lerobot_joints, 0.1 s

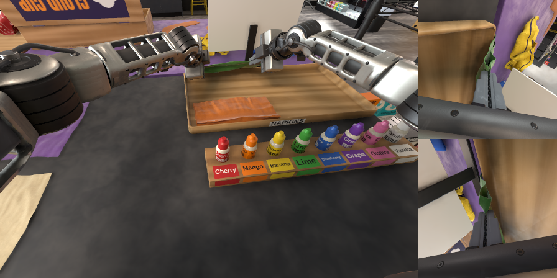R joints 77 40 -73 65 -108 41 -72, 714 -250 83, 75 26 -61, -63 0 -78, 2. L joints 87 -4 -96 43 -122 40 -34, 713 -66 79, 75 -27 -60, 63 -1 78, 2. Torso joints 295. Base. Head -8 48. Camera 118 -11 366, 66 -9 -74, -14 -99 0
{"right_j1.pos": 76.7, "right_j2.pos": 39.9, "right_j3.pos": -73.0, "right_j4.pos": 64.9, "right_j5.pos": -108.1, "right_j6.pos": 40.8, "right_j7.pos": -71.6, "right_grip.pos": 2, "left_j1.pos": 87.4, "left_j2.pos": -3.5, "left_j3.pos": -95.9, "left_j4.pos": 42.9, "left_j5.pos": -121.5, "left_j6.pos": 39.7, "left_j7.pos": -34.0, "left_grip.pos": 2, "t1.pos": 295.1, "forward.pos": 0.0, "left.pos": 0.0, "turn_left.pos": 0.0, "pan.pos": -7.9, "tilt.pos": 48.0}

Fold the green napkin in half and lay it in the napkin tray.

{"right_j1.pos": 76.8, "right_j2.pos": 39.8, "right_j3.pos": -73.0, "right_j4.pos": 64.8, "right_j5.pos": -107.2, "right_j6.pos": 42.2, "right_j7.pos": -71.8, "right_grip.pos": 0, "left_j1.pos": 87.4, "left_j2.pos": -3.5, "left_j3.pos": -95.6, "left_j4.pos": 43.1, "left_j5.pos": -120.5, "left_j6.pos": 40.8, "left_j7.pos": -34.5, "left_grip.pos": 0, "t1.pos": 295.1, "forward.pos": 0.0, "left.pos": 0.0, "turn_left.pos": 0.0, "pan.pos": -8.1, "tilt.pos": 47.9}
